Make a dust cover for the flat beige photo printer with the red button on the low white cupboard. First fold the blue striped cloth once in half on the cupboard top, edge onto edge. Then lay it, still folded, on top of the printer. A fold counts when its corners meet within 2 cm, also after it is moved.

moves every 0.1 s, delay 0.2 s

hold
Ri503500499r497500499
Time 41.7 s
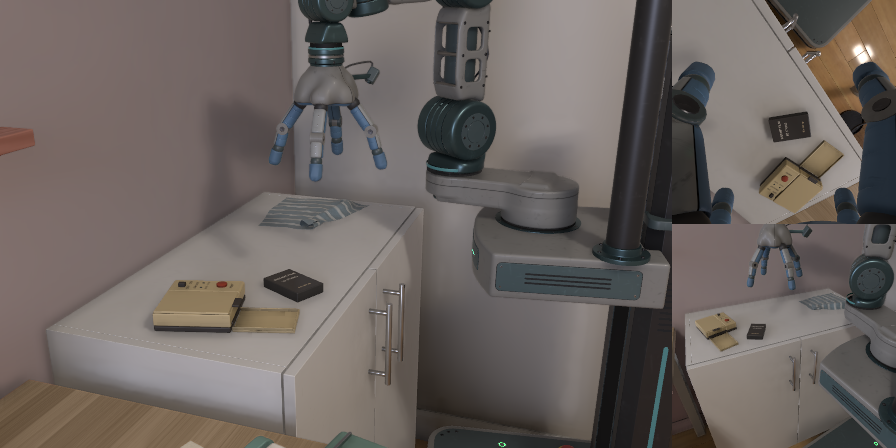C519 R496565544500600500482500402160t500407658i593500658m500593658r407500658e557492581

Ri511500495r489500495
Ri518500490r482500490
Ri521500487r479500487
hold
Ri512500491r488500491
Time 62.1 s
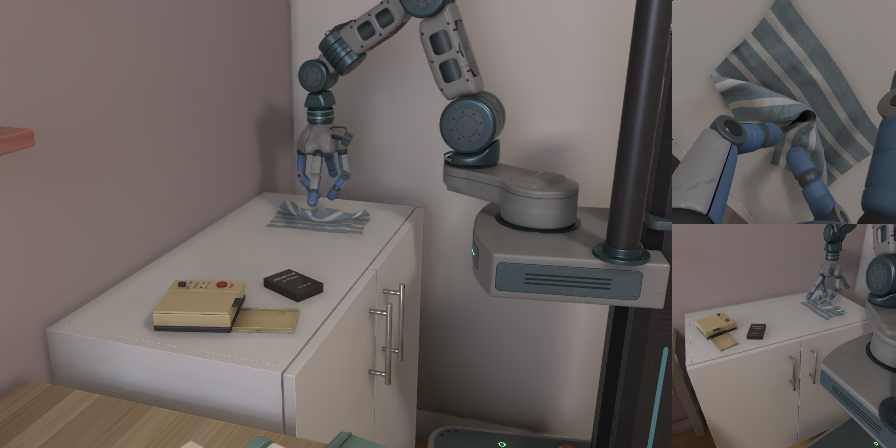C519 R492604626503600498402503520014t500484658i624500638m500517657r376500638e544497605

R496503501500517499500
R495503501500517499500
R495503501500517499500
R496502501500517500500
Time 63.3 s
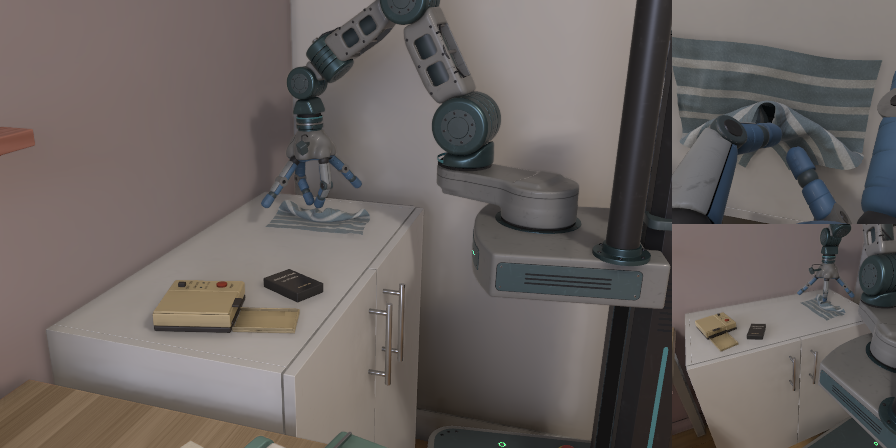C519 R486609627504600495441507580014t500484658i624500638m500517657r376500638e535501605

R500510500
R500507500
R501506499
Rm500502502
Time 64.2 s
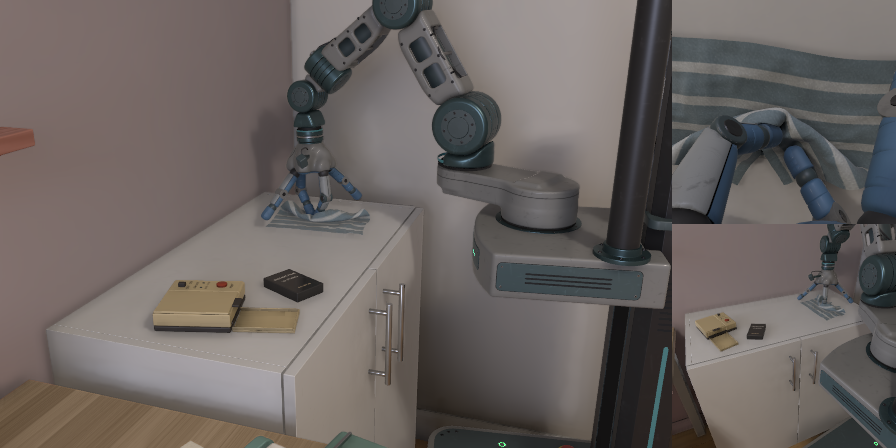C519 R486615627504600495441506581010t500484657i624500638m500513656r376500638e532503607

R519505475t500457498m500553500e513491488
R519506475t500451495m500567492
R516506479t500447492m500569486
R513505482499500499500t500477500m500558484
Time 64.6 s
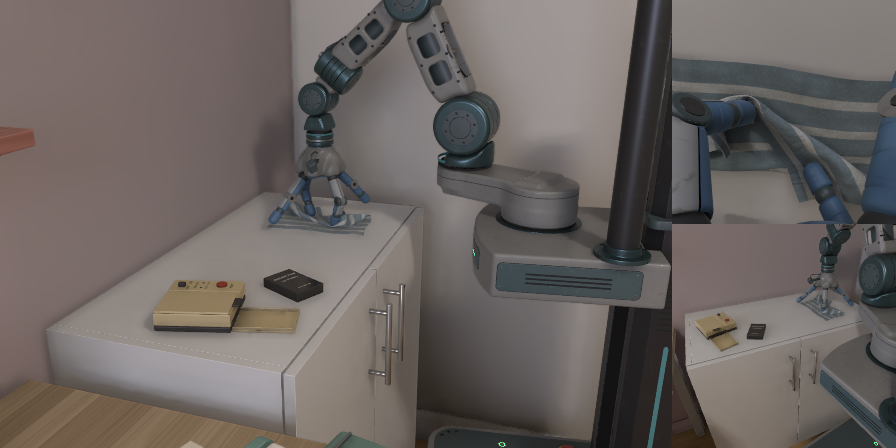C519 R492616620501600499441501581086t500444656i624500638m500549656r376500638e536499603

R508496489t500497504m500536486
R504487496t500509506m500522490
R500477500t500506503m500491506
R500472500m500477510
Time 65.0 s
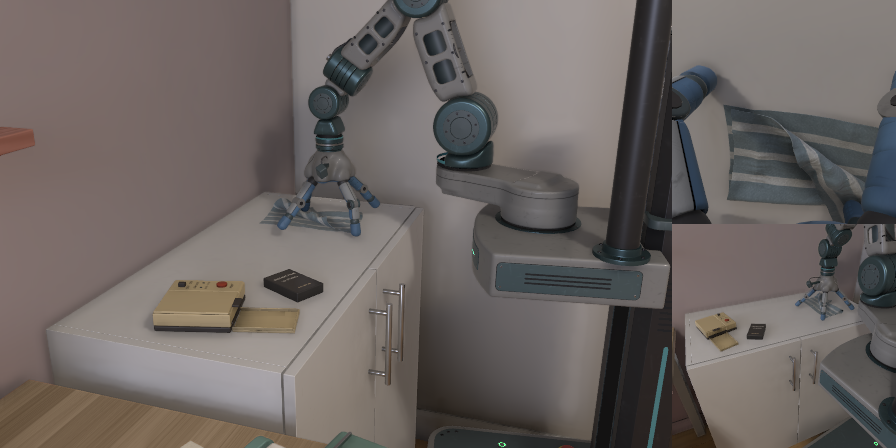C519 R496616614501600499441502581160t500412655i624500638m500607647r376500638e540497599

R500480500m500474511
R500493500t500501500m500483506
hold
hold
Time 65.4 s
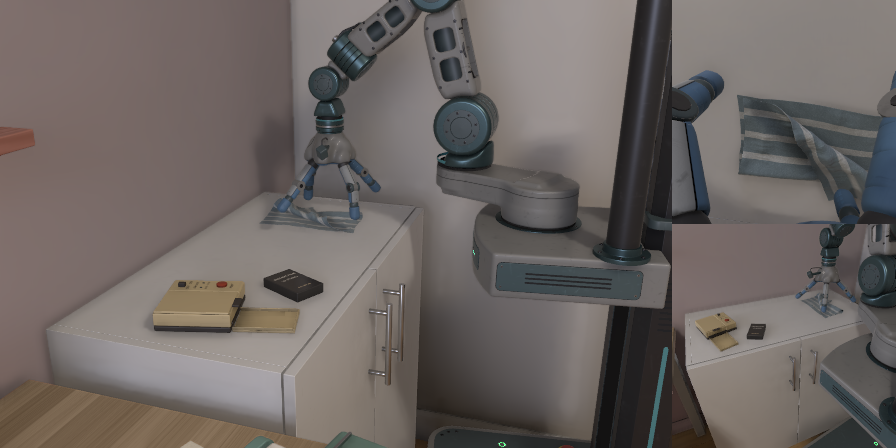C519 R496607614501600498441502581153t500416657i624500638m500588656r376500638e547494597

R500498502500494500500t500506500m500492501
R500497504500489501500t500513500m500487500
R501497505500487501500t500512500m500487500
R501497504501487501500t500512500m500488500
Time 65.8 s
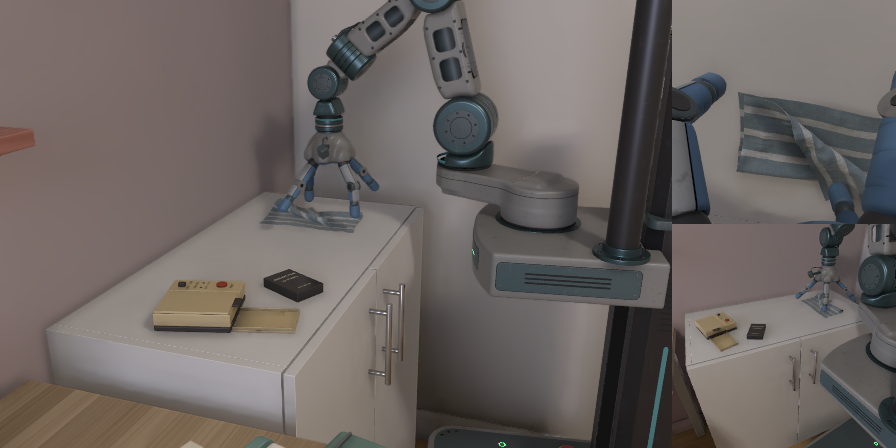C519 R496606614501600498437502577140t500421657i624500638m500580657r376500638e547495597

R500497504501488501500t500512500m500487500
R501497504500488501500t500512500m500487500
R501497505500487501500t500512500m500488500
R500498505500487501500t500512500m500488500
